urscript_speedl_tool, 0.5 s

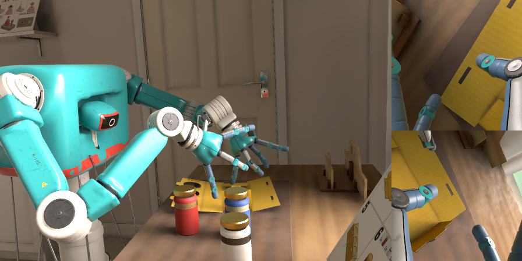R 86 239 888, 77 57 28, 33 1 -94, 59, tips 0 -36 123, 96 0 108, 0 36 123, -95 0 109. L 174 296 1030, 56 80 -22, -38 1 -93, 60, tips 0 37 123, 90 0 114, 0 -36 123, -103 0 101. Base. Camera 364, -1 16 99, 100 7 0

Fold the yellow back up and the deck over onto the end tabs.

speedl(in_tool([0.001, -0.001, -0.001, 0.00, 0.00, 0.00]), a=5) # right
rq_move(135) # right
set_thumb([0.000, 0.000, 0.000]) # right
set_index([0.000, 0.000, 0.000]) # right
set_middle([0.000, 0.000, 0.000]) # right
set_ring([0.000, 0.000, 0.000]) # right
speedl(in_tool([0.022, -0.044, -0.051, 0.00, 0.00, 0.00]), a=5) # left
rq_move(134) # left
set_thumb([0.000, 0.000, 0.000]) # left
set_index([0.004, 0.000, -0.003]) # left
set_middle([0.000, 0.000, 0.000]) # left
set_ring([0.015, 0.000, 0.021]) # left
set_base([0.000, 0.000, 0.000])
